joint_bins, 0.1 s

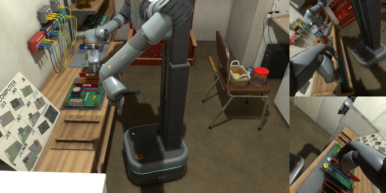R joints 6 47 -46 130 52 -57 -24, 355 -41 115, -2 7 -100, 17 98 6, 1, tips 17 38 122, 24 56 124, 6 54 124, -13 42 57. L joints 9 115 -49 122 147 -44 -110, 287 380 157, 0 0 -100, 1 100 0, 16, tips 17 -24 108, 26 -69 109, 6 -44 75, -13 -40 66. Torso joints 762. Base. Camera 366 1248 872, -18 -78 -60, -97 23 0

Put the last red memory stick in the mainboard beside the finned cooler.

130 117 122 121 119 128 130 1 128 128 128 128 128 128 128 128 128 128 128 128 128 128 128 128 128 128 128 43 128 128 128 128 128 128 128 128 128 128 128 128 128 128 128 128
